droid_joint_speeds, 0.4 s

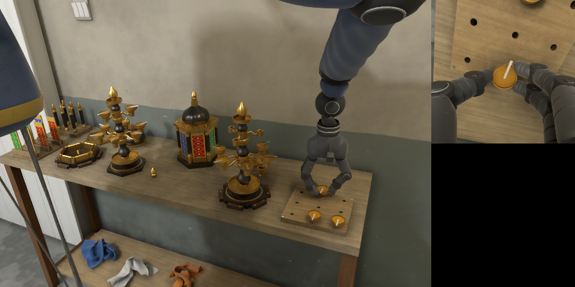R joints 74 46 -107 80 -60 -7 5, 783 -421 50, 1 -1 -100, -48 88 -1, 25, tips 0 -25 176, 15 22 178, -15 23 178. Torso joints 910. Camera -69 -799 643, 65 62 -44, 67 -74 -6

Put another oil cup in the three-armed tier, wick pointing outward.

[0.07, 0.04, 0.21, 0.26, -0.29, -0.09, 0.89, 0.93, 0.000, 0.007, -0.004, 0.000, -0.005, -0.002, 0.000, -0.005, -0.002, 0.000]
